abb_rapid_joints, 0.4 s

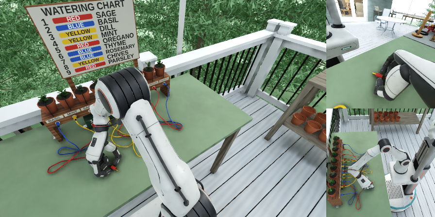R joints -8 36 102 -1 95 -143, 419 136 -2, -39 -20 -90, -46 89 0, 10, tips 25 44 154, 25 89 156, 9 62 105, -14 57 94, -31 55 85. Torso joints 471. Base. Head -33 44. Camera 11 112 721, 61 -39 -69, -54 -84 0
MoveAbsJ [-8.2,36.1,102.1,-1.4,95.4,-143.4], vmax, fine, tool0;
g_MoveTo 10.2;
Set_thumb [24.5,44.0,154.5];
Set_index [24.7,89.2,156.3];
Set_middle [8.8,61.8,105.3];
Set_ring [-14.0,56.8,94.0];
Set_little [-30.6,55.4,84.6];
Set_torso [470.7];
Set_base [0.0,0.0,0.0];
Set_head [-32.7,43.9];

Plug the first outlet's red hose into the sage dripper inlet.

MoveAbsJ [-8.3,36.1,102.2,-1.3,95.1,-143.5], vmax, fine, tool0;
g_MoveTo 3.7;
Set_thumb [23.8,48.0,154.4];
Set_index [25.4,83.7,156.2];
Set_middle [8.7,62.2,105.5];
Set_ring [-14.1,57.2,93.7];
Set_little [-30.1,55.2,84.1];
Set_base [0.1,-0.1,0.0];
